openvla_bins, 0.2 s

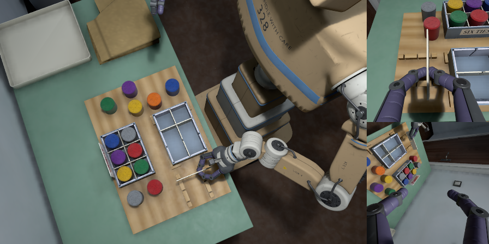R -70 -308 913, -12 94 33, -12 31 -94, 71, tips 0 -44 146, 0 43 147. L 62 174 1186, -62 43 65, -39 -89 22, 0, tips 0 7 145, 0 -6 146. Base. Camera 1315, 0 -23 -97

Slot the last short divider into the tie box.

128 128 128 128 128 128 145 128 128 128 128 128 128 118 96 137 126 127 127 1 128 128 128 128 128 128 128 128 128
